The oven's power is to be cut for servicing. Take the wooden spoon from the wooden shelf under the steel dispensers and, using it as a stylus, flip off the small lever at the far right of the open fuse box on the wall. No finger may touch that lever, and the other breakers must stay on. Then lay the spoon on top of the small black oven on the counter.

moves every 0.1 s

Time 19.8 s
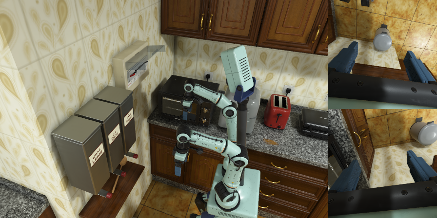C536 R543743570500600500463500407094e608716549 L525743454500600500463500407094e594714448

hold
R500497500e501498504 L500497500e499498496
R499491500e502492512 L499491500e498492490
R499481501e503483519 L499481500e497484486
R498472501e502476522 L498472501e496477485
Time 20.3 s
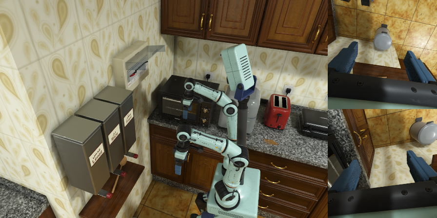C536 R543739570500600500463500407094e608714552 L525739454500600500463500407094e593712445

R498465501e500472521 L498465501e494473486
R498464501500500501500e500471521 L498465501500500500500e495472488
R499467500e502471520 L499468500e497472491
R500471500e503471521 L500472500e499473493
R500474500500500500500e504472521 L500475500e500474493
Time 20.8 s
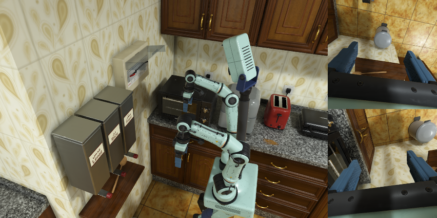C536 R543726570499600500463500407094e609703561 L525726454500600500463500407094e591701441

R501480500e506472523 L501480500e502475493
R501489499500500499500e506480519 L501489500e502483493
R502496499
hold
hold
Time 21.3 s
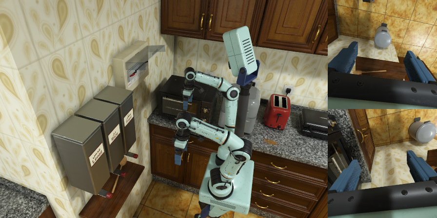C536 R543722570500600500463500407094e611695567 L525722454500600500463500407094e592694439

hold
R499499500
hold
R496502500500499501494
R493505497500498502500
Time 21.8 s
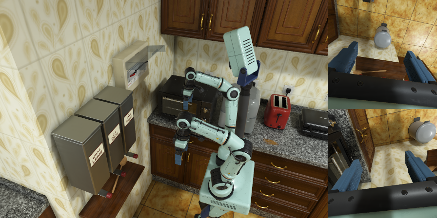C536 R542722570500600500463500407088e610696567 L525722454500600500463500407094e591694438

R484512492500495505493
R469522487500492509500
R456533482500488513494
R445541477499485516500
R438546474499483518494
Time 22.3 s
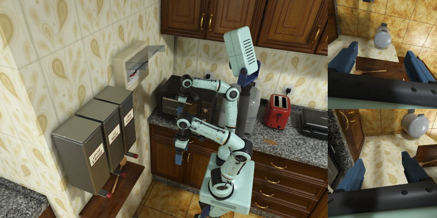C536 R527734564485599499477496403069e609695566 L525722454500600500463500407094e591694438

R435548472499482520500
R433549471500481521493
R433549471500481521500
R433549470499481521494
R433549470499481521500
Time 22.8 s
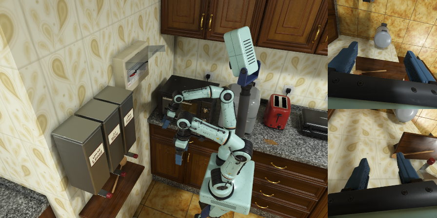C536 R503752553462592493502493400056e600695561 L525722454500600500463500407094e591694439

R433549471499481521495e459507482
R433549471499482521500e454512486
R434549472499482520500
R436551474499482519500
R439553476498483517497
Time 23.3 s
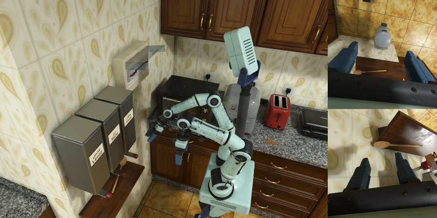C536 R473774541441578478533497406048e580701556 L525722454500600500463500407094e592694438

R442555478497483515500
R445556480496484512500
R447555481495485510500
R450550479495487509500
R454543476496489507500
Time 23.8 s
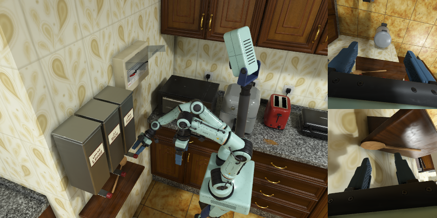C536 R451796532437567461552500415048e557722565 L525722454500600500463500407094e592694438

R459533472497492505500
R464523467498495503500
R467516463
R469512461
R471511462
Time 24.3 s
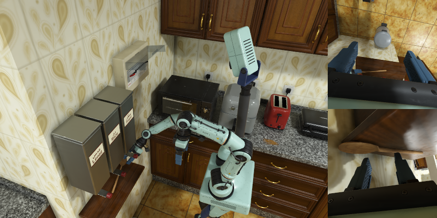C536 R437805519438565456557499418048e543740558 L525722454500600500463500407094e591694439

R474509466
R478507471
R484505478
R490503485
hold
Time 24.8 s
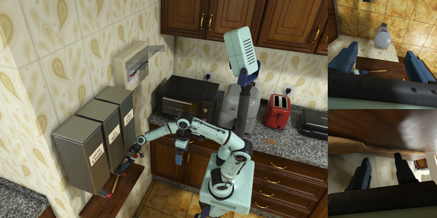C536 R429808509438564456557500418048e538750546 L525722454500600500463500407094e591694439

hold
hold
hold
R499500500
R497502499
R496503497
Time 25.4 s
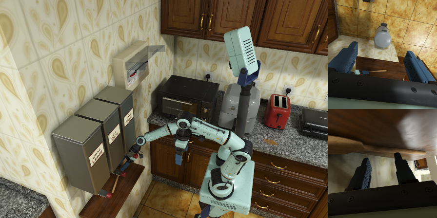C536 R428808509437564456557500418048e537752545 L525722454500600500463500407094e591694438

R495504496
R495504496
R495504496
R496504497500500501500
R498506497
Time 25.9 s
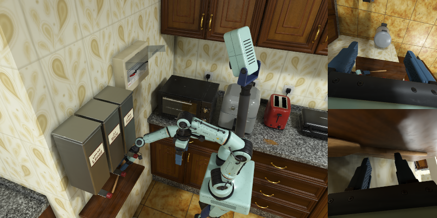C536 R427810507437564456557500418048e536756543 L525722454500600500463500407094e591694439

R498506499
R499507500
R499507500
R500506500
R500505500
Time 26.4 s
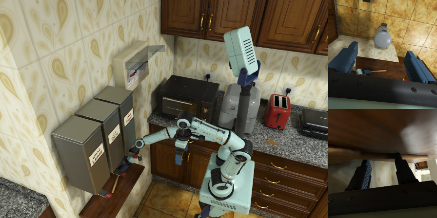C536 R426812507437564456557500418048e536758542 L525722454500600500463500407094e591694438

R500504500
R500504500
R500504500
R500504500
R500500500
hold
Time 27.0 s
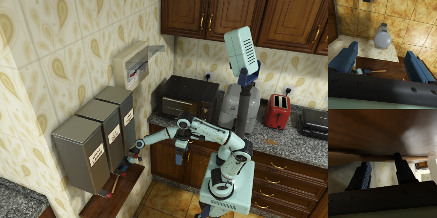C536 R426813507437564456557500418048e536759543 L525722454500600500463500407094e591694439

hold
hold
hold
hold
R505500498500496500494
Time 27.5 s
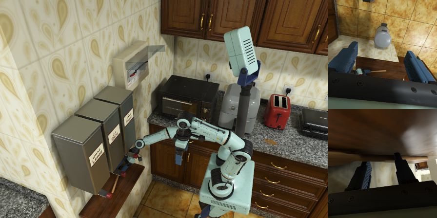C536 R426813507437564456557500418048e536759543 L525722454500600500463500407094e591694438

R511499496500492500488
R517499495500487500500
R521500493500484500492
R524500492500482500500
R526499491500480500493
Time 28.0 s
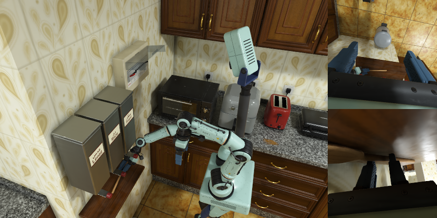C536 R433813505445564446570500429028e536756548 L525722454500600500463500407094e591694438

R526499492500480500500
R526500492500481500500
R523500493500483500500
R519501494500485500479
R513501496
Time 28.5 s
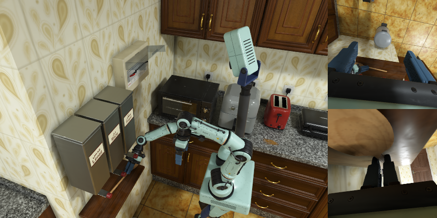C536 R442813501460564434586501449010e537756552 L525722454500600500463500407094e591694438

hold
hold
hold
hold
R501499501
R503496503
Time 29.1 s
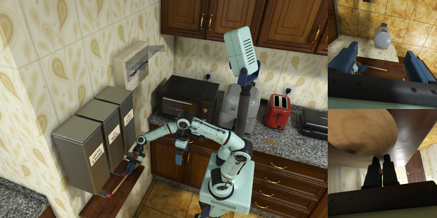C536 R444813501463564433588501453010e537756553 L525722454500600500463500407094e591694439

R510492509
R518487515
R532485525500502500500
R545484532500502499500
R556485538500503499500
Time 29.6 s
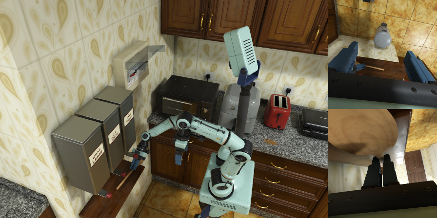C536 R451809506462564433587501451010e543744564 L525722454500600500463500407094e591694439

R562486541500503499500
R564484542499504498500
R563480542497506497500
R561471542494509495500
R559463542491512494500e565460531
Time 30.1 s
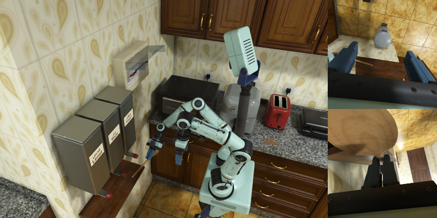C536 R478801524458563435583497444010e564726583 L525722454500600500463500407094e591694439

R556454543488515492500e571458521
R554449543485517491500e574457510
R552445542484519490500e576457497
R551443541483520490500e575457483
R546440539481520491500e569458469
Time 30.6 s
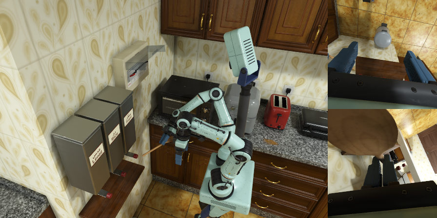C536 R501780541449556435565476428010e595709586 L525722454500600500463500407094e591694438

R540436536478521491500
R531430531474522492500
R523424528470523494500
R516420525468524495500
R512417524466524496500
